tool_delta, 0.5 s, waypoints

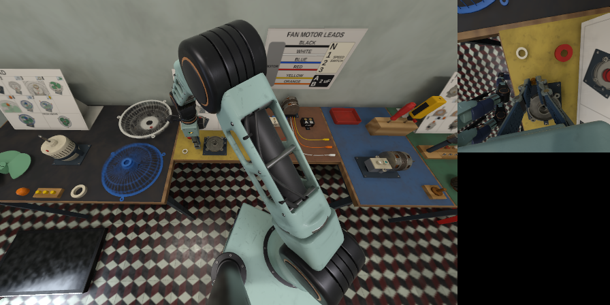R -155 634 422, 0 100 0, -11 0 99, 15. Camera 681, 0 86 51, 100 0 0

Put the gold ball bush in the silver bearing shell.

R433506470500500500494
